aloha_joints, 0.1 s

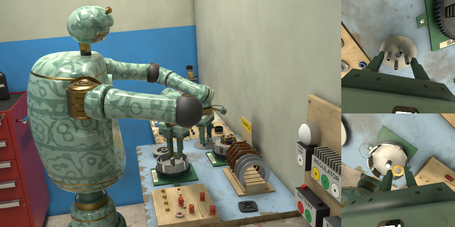R joints 91 27 -100 123 109 -98 83, 342 -69 946, 0 1 -100, 69 -72 -1, 32. L joints 82 36 -96 83 106 -89 40, 523 213 873, 0 0 -100, -57 -82 0, 72. Torso joints 353. Base. Camera 186 -1340 1519, 11 94 -31, 99 -14 -7
[1.427, 0.627, -1.671, 1.446, 1.851, -1.556, 0.700, 0.65, 1.584, 0.468, -1.752, 2.139, 1.898, -1.706, 1.449, 0.29, 0.353, 0.000, 0.000, 0.000]

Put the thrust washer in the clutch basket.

[1.428, 0.627, -1.671, 1.447, 1.850, -1.556, 0.701, 0.65, 1.587, 0.389, -1.753, 2.116, 1.901, -1.699, 1.486, 0.25, 0.353, 0.000, 0.000, 0.000]
